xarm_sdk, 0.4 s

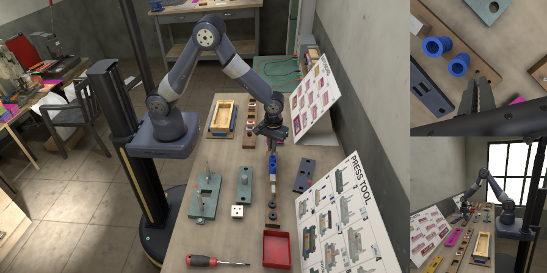R 519 -55 927, 1 0 -100, -87 50 -1, 7. Base. Camera 481 -894 1680, -22 75 -62, 98 18 -12
arm.set_servo_cartesian([519.1, -55.3, 927.3, -179.6, -0.1, -119.9])
arm.set_gripper_position(52)
base.move(0.0, 0.0, 0.0)

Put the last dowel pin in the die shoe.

arm.set_servo_cartesian([482.5, -93.5, 986.0, -179.7, -0.1, -119.9])
arm.set_gripper_position(0)
